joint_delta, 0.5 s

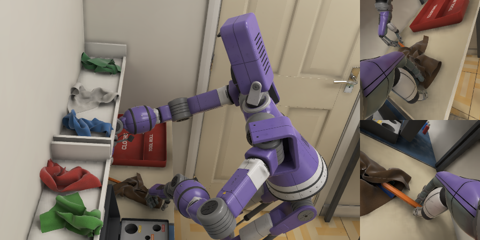R joints 88 8 -48 40 73 -62 -57, 650 -33 28, 1 -1 -100, 36 93 0, 7, tips 15 35 125, 21 57 126, 4 57 126, -13 50 121. L joints 101 56 -110 124 26 -42 57, 416 108 26, 0 0 -100, -77 63 0, 23, tips 15 -28 124, 21 -66 125, 4 -66 126, -12 -66 122. Torso joints 376. Base. Camera 472 1266 1305, -7 -80 -59, -100 1 9

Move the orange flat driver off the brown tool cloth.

R538469517392506523473493t500517495i500489497m500494498r500500500 L501500500500502499500499t500500500i500500501m500501500r500500500 B500500500
